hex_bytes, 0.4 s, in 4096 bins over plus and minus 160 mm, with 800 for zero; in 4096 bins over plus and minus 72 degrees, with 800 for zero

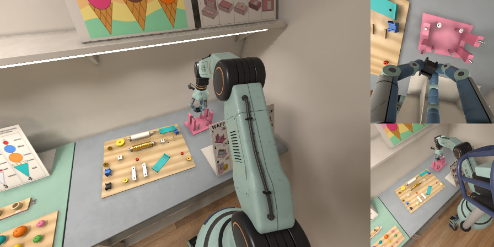R 87 557 652, 1 100 1, 98 -1 20, 17, tips 0 -25 147, 9 8 147, -8 9 147. Base. Camera 754, 0 72 69, 100 0 0

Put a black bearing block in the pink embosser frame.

AA6BE686E7F4809693FDF800800800800800800800800800800800800
